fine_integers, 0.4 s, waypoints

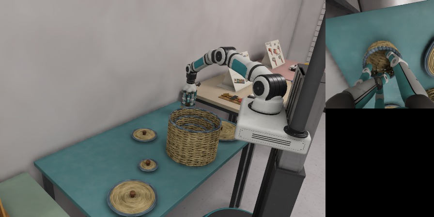R 537 -535 855, 0 0 -100, -10 99 0, 59, tips 0 26 130, 33 -9 157, 27 37 157, -25 33 157, -28 -9 157. Base. Camera 167 1210 1621, 28 -86 -43, -94 -34 7
53659,-53508,85509,1644,-31369,13,5944,0,2574,13000,3321,-911,15654,2730,3686,15719,-2479,3336,15669,-2797,-881,15666,0,0,0

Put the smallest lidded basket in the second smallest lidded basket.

52239,-49079,93265,2024,-31320,3,7684,0,2581,13009,4450,-2170,15742,3347,4568,15701,-3925,4140,15665,-3102,-997,15709,-6,1,0
